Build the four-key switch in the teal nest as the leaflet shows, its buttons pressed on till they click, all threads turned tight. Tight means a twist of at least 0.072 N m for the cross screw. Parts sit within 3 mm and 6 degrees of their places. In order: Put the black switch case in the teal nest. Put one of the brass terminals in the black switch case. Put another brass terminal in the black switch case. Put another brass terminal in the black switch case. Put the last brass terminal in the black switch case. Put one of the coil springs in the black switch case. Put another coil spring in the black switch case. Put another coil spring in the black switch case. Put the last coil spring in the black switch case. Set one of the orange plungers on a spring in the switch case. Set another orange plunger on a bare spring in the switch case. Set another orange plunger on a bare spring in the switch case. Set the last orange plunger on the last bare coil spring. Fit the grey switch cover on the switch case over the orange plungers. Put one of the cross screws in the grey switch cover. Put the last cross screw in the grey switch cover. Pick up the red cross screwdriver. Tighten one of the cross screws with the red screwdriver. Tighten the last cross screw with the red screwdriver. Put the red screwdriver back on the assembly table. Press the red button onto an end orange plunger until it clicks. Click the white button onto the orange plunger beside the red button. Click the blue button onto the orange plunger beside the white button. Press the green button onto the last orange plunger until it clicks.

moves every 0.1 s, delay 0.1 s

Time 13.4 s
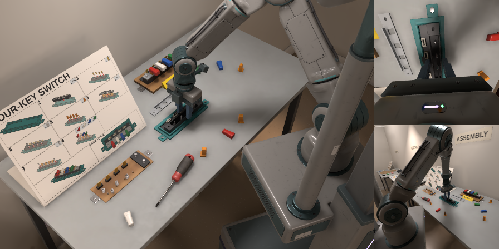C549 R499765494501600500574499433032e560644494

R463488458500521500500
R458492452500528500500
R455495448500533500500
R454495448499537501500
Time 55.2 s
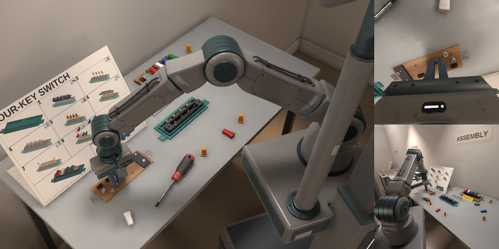C549 R448769428501600499417500445009e520663442

R500500500500500500497
R500500500500500500505
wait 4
R501493501
R503486504
R512483516500499500500
R524485531500497500500
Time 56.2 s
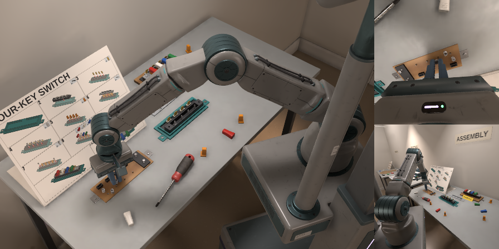C549 R448767428501600499417500445009e521662442

R533488545500496500500
R539491552500494500500e526471534
R541494555500493500500e527474535
R541495556500492500500
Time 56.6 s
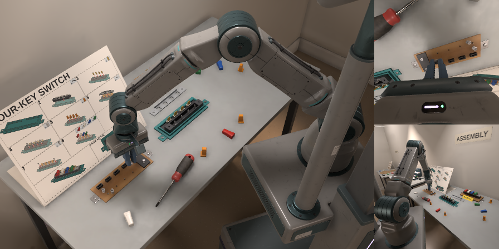C549 R461762444500600499420500440009e530650452

R541495555500492499500
R541495555500493499500
R541495555500493499500
R540495555500493500500
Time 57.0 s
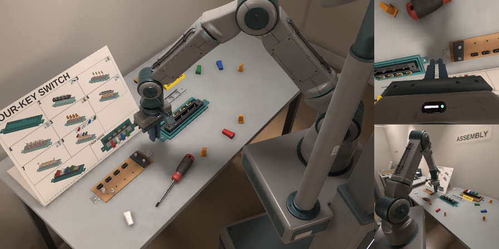C549 R478760466501600499427500432009e542641465

R537497550500494500500
R532499543500496500500
R522502529
R512504516
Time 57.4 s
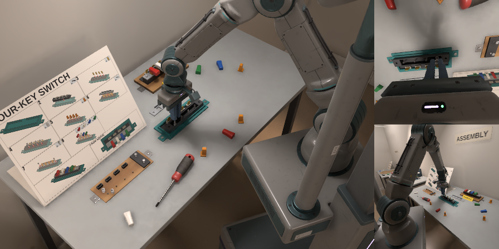C549 R493758486500600499433499426009e553637474

R505503506
R502501502
R501500501
hold
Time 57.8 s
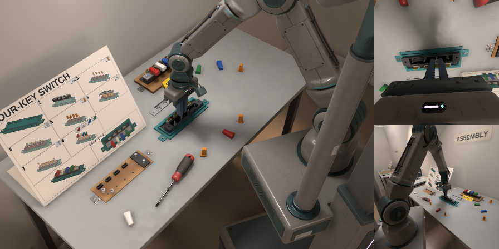C549 R497760490500600499433499426009e554637476

hold
R500500500
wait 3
R500502500
R501504500
R501505500
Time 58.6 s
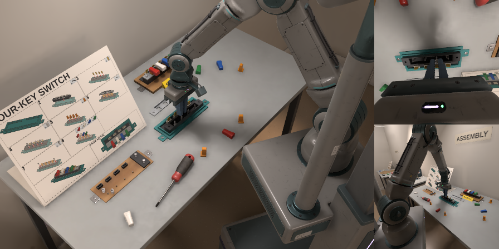C549 R497760491500600499433499426009e554637476

R500506500
R500506500
R500506500
R500506500
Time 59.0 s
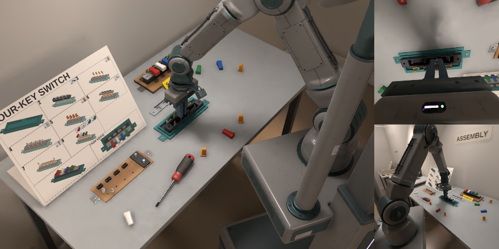C549 R497762491500600499433499426009e553638477

R500506500
R500505500
hold
hold
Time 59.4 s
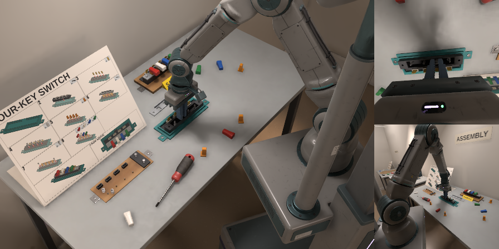C549 R497765491500600499433499426009e552639477

hold
R500500500500499500510
R500500500500499500507
R500500500500500500500
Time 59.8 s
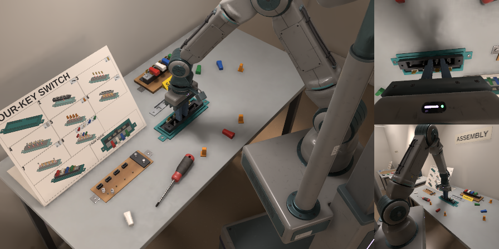C549 R497765490500600499434499425019e552639477

hold
R500498500
R500492499
R495488493500498500500
R487487481500494500500
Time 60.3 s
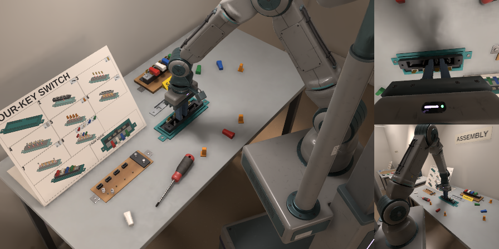C549 R497764490500600499433499425016e552639477

R477489467500489500504
R469492456500484500500
R465496449500480500500
R463498447500477500500
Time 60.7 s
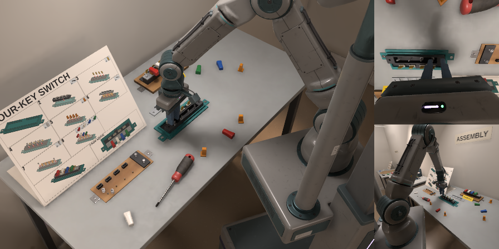C549 R488759479501600499445499417020e549638472

R463499447500474500500
R463498447500473500500
R463498447500473500500
R463498447500473501500
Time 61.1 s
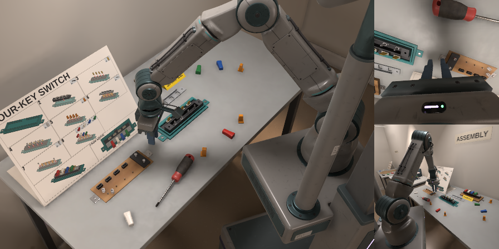C549 R473758458501600499477500403020e539644466

R463498447500474501500
R464498448500476500500
R465499450500479500500
R469501456499484500500
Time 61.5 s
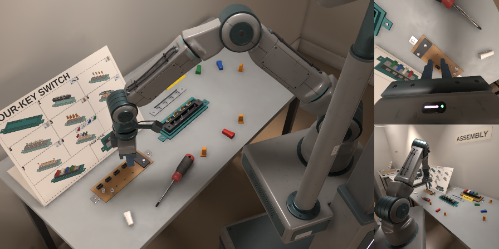C549 R457758436501600500514500401020e528653458

R476502465499489501500
R485504478500494501500
R492504488500497501500
hold
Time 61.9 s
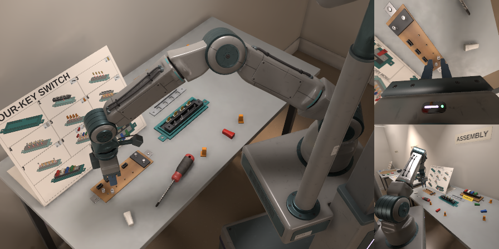C549 R447758422501600499531499405020e521663450

R499501499
hold
hold
hold
R500508499
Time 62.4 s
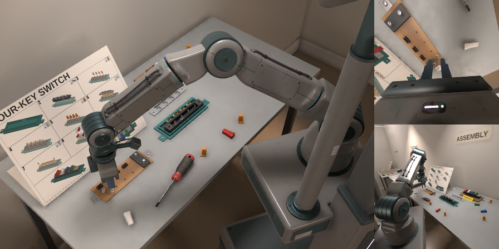C549 R446759421501600499532499405020e520664449

R500516499
R500521499
R500519501
R500515501
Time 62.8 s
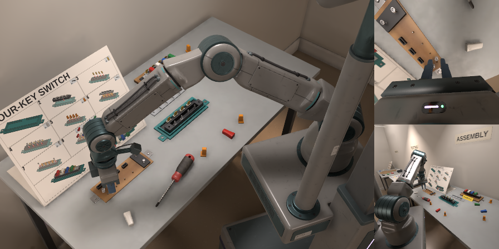C549 R446765420501600499532499405020e519667449

R500509500
R500504500
R501502500
hold
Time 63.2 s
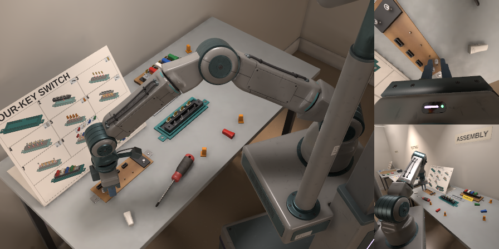C549 R446769420501600499532499405020e517669449

hold
R500499500500500500488
hold
R500500500
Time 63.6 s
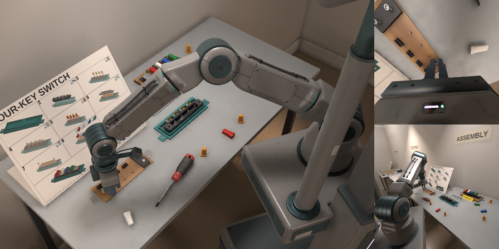C549 R446769420501600499532499405009e517669449

hold
R500500500500500500497
R500500500500500500505
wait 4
R501493501
R503486504
R512483518500502500500e511482516
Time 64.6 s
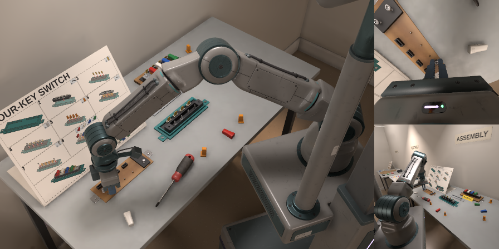C549 R446768421501600499532499405009e518669449

R524485533500505500500
R533489547500508499500
R538492553500510499500
R540495556500511499500
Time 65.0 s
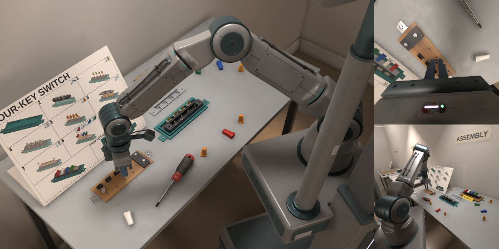C549 R456762435501600499524499403009e525659457

R541495557500512500500
R541495557500513500500
R541495557500514500500
R540496557500513499500
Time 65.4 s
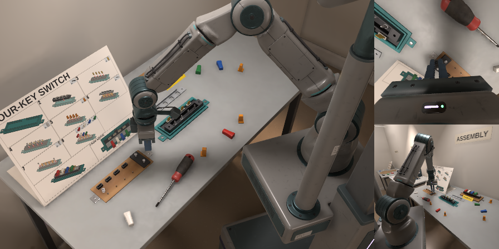C549 R473760457500600499507499400009e538647468

R541496557500513499500
R540496557500512499500
R540496556500511500500
R537497551500509500500
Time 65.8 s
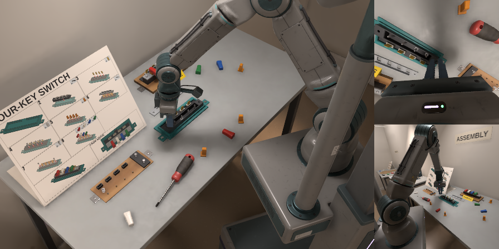C549 R490759480501600499489499401009e551639476

R532499544500507500500
R522501531501504500500
R512504518
R505503507
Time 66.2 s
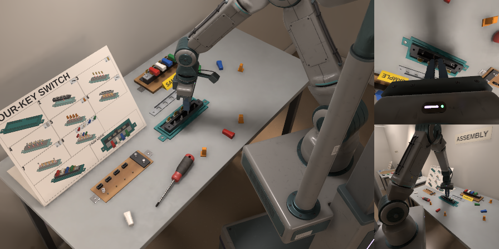C549 R502759496500600499480499402009e560636482

R502502502500500499500
hold
hold
hold
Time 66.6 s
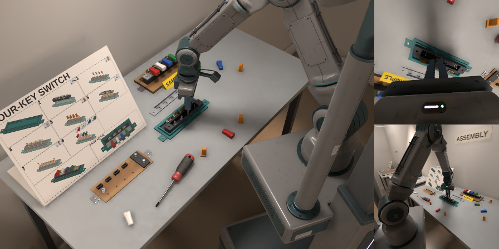C549 R503759497501600499480499402009e560637483

hold
R500501500
R500502500
R500503500
R500504500
R500506500
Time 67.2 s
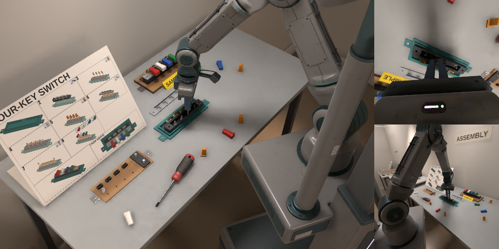C549 R502760497501600499480499402009e560637483

R500506500
R500506500
R500506501
R500506501
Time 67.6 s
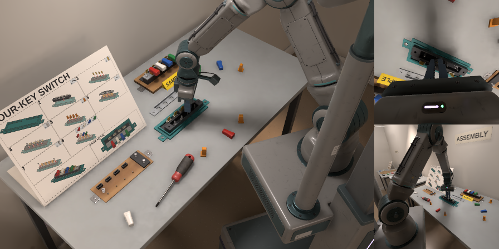C549 R502763497501600499480499402009e558638484

R500505500
R500503499
hold
hold
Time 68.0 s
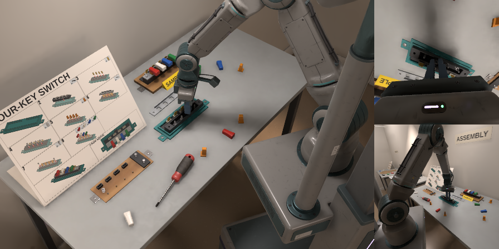C549 R502765497501600499480499402009e557639485

R500500500500500500510
R500500500500500500507
hold
R500496500
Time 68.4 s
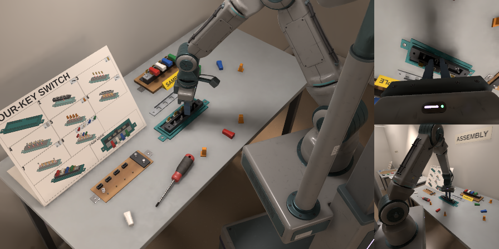C549 R502765497501600499480499402016e557639485

R499491499
R493487490500501500500
R483488478500503500504
R471490465500505500500
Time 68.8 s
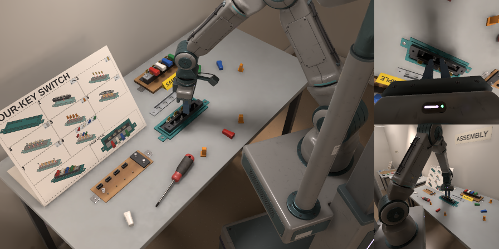C549 R501761494501600499479499402016e558638483

R464494456500507500500
R461497451500509500500
R460498450500510500500
R460498450500511500500
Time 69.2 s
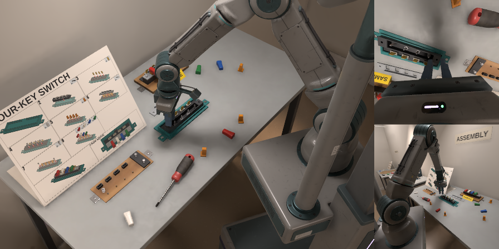C549 R486759477501600499469500405020e550639475

R460498450500512501500
R461499450500512501500
R461499450500512500500e474518476
R460499451500512500500
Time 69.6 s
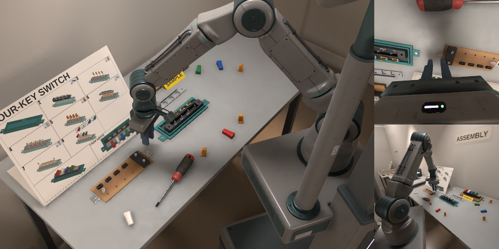C549 R469758457501600499453500412020e538644464

R460499451500511500500
R460498450500510501500
R461498450500510501500
R464499454500508501500
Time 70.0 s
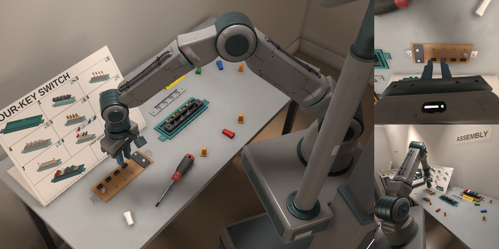C549 R452758437501600500440500420020e527654453

R468501460500506500500
R477503472500504500500
R486505483
R494504493
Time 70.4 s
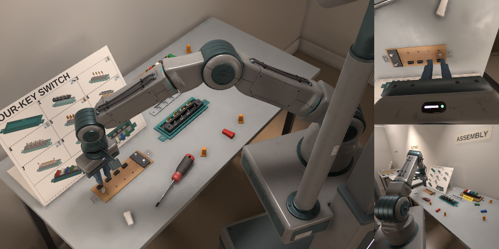C549 R440759423502600500434501425020e519666442

R498502497
hold
hold
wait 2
R500501500
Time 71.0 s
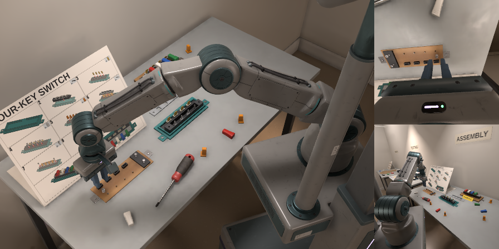C549 R439759421501600500434501425020e518668440

R500508500
R500515501
R500520501
R500520500
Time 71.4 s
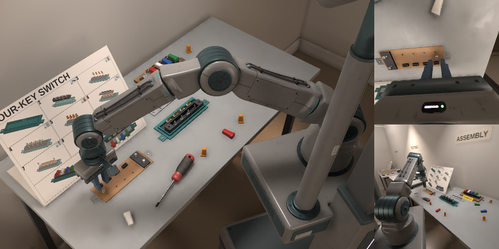C549 R439763422501600500434501425020e517670440

R500515500
R500509500
R500504500
R500502500
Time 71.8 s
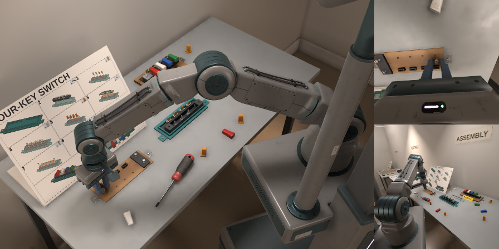C549 R439769422502600500434501425020e515673440

hold
R501500500499500501488
hold
R501499500500500500500
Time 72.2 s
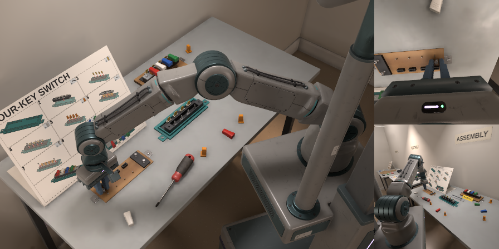C549 R439769421501600499434500425009e515673440

R500500500
hold
R500500501500500500497
hold
hold
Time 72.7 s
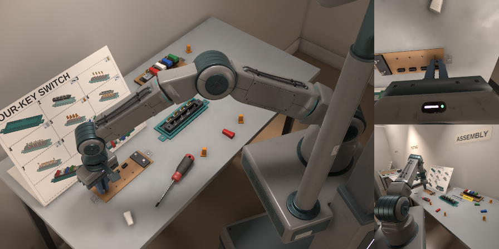C549 R439769422501600499434500425009e515673440

hold
R501493500
R503486503
R513483516
R525485531500498500500
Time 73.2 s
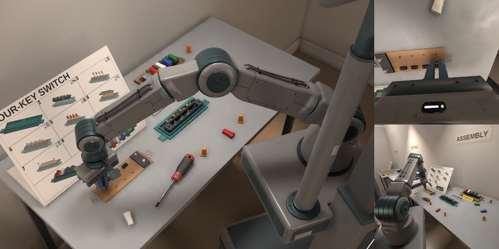C549 R440766422501600499434500425009e516671441

R535489544500497500500
R540493550500496500500
R543496552500495500500
R543496553500495500500
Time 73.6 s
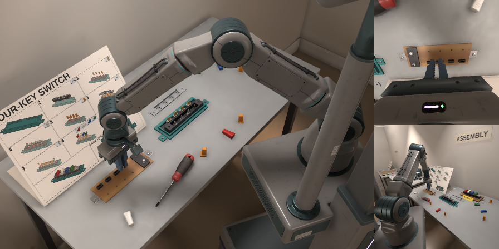C549 R454762440500600499437500422009e525657451

R544495553500495499500
R543496553500494499500
R543496553500494499500
R543496553500494500500
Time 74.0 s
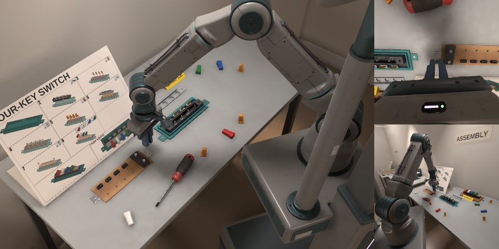C549 R473760461500600499444499417009e537645463

R543496554500494500500e531484529
R543497554500495500500e531487528
R543497554500495499500e530489525
R543497552500495499500e530490522
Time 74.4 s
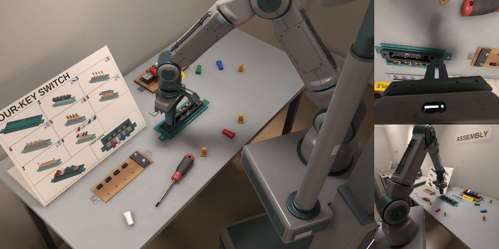C549 R491759483500600499450499413009e550638474

R539497547500496500500e527492520
R533499541e522495517
R522502528501499500500e513499512
R513504516e506501507
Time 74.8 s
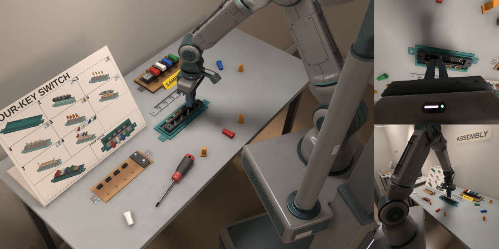C549 R506758501500600498454499411009e561635482

R505504507e501502503
R502502503
hold
hold
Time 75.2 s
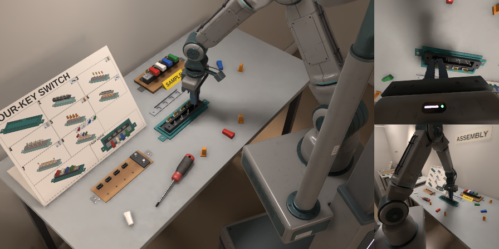C549 R508760503500600499455499411009e563636484

hold
R500500500
R500502500
R500504500
R501505500
R501506500
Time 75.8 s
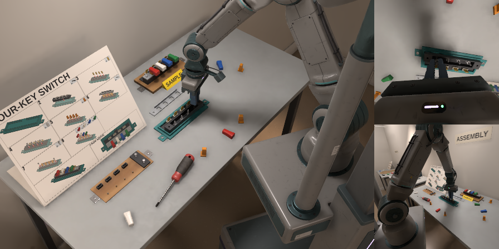C549 R508760503500600499455499411009e562636484

R500506500
R500506500
R500506500
R500506500
